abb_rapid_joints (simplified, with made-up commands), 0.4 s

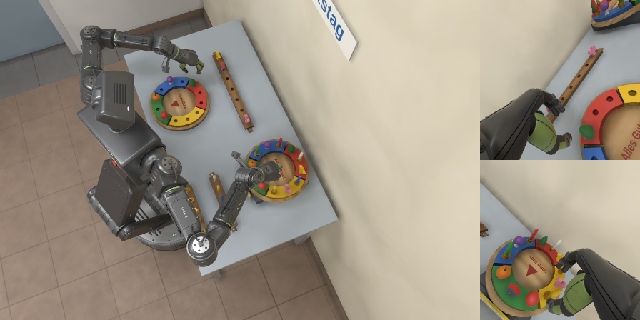R joints 59 111 -64 132 69 -49 44, 351 -431 235, 5 -1 -100, 99 -15 5, 60, tips 15 9 125, 24 84 126, 6 84 125, -10 40 66, -21 39 60. L joints 62 62 -70 117 63 -53 14, 469 196 148, 8 3 -100, -75 65 -5, 40, tips 15 -19 124, 23 -74 125, 6 -75 126, -10 -40 64, -21 -39 58. Torso joints 453. Base. Camera -72 -722 1712, 24 26 -93, 74 -67 1
T_ROB_R: MoveAbsJ [59.0,111.1,-63.5,132.0,69.3,-48.7,43.8], v10, fine, tool0;
T_ROB_R: g_MoveTo 60.0;
T_ROB_R: Set_thumb [14.8,9.4,124.5];
T_ROB_R: Set_index [24.0,84.5,125.8];
T_ROB_R: Set_middle [6.1,84.2,125.2];
T_ROB_R: Set_ring [-10.2,39.8,65.7];
T_ROB_R: Set_little [-21.2,38.8,59.9];
T_ROB_L: MoveAbsJ [61.6,62.1,-69.8,116.7,62.9,-53.1,14.2], v10, fine, tool0;
T_ROB_L: g_MoveTo 40.5;
T_ROB_L: Set_thumb [15.0,-18.8,124.1];
T_ROB_L: Set_index [23.5,-73.7,125.3];
T_ROB_L: Set_middle [5.7,-74.8,125.7];
T_ROB_L: Set_ring [-10.0,-39.7,63.8];
T_ROB_L: Set_little [-21.3,-38.8,58.5];
Set_torso [453.1];
Set_base [0.0,0.0,0.0];

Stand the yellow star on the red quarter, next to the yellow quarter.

T_ROB_R: g_MoveTo 60.4;
T_ROB_R: Set_thumb [14.9,9.4,124.5];
T_ROB_R: Set_index [24.0,84.6,125.8];
T_ROB_R: Set_middle [6.0,84.9,125.3];
T_ROB_R: Set_ring [-10.2,39.9,65.0];
T_ROB_R: Set_little [-20.9,38.7,59.9];
T_ROB_L: MoveAbsJ [66.8,53.5,-67.8,98.4,66.7,-56.0,12.5], v300, fine, tool0;
T_ROB_L: g_MoveTo 40.6;
T_ROB_L: Set_thumb [15.1,-18.9,124.1];
T_ROB_L: Set_index [23.4,-73.3,125.2];
T_ROB_L: Set_middle [5.7,-75.4,125.7];
T_ROB_L: Set_ring [-9.9,-39.8,66.3];
T_ROB_L: Set_little [-21.0,-38.7,59.3];
